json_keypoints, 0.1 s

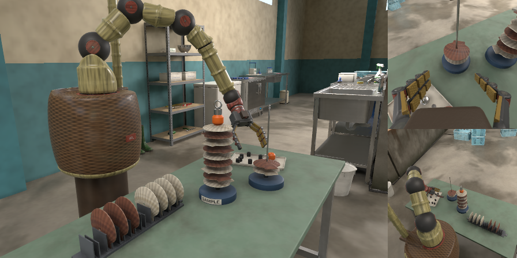R 648 289 120, 54 -46 -71, -64 -77 1, 117. Base. Camera 987 -879 490, -46 85 -24, 88 47 -2
{"arm": {"points": [583.7, 343.3, 205.5, 691.9, 341.2, 119.8, 604.6, 236.0, 121.2]}, "base": [0.0, 0.0, 0.000]}

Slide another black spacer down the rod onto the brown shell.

{"arm": {"points": [558.9, 392.7, 193.6, 654.5, 375.6, 108.0, 592.8, 300.7, 109.0]}}
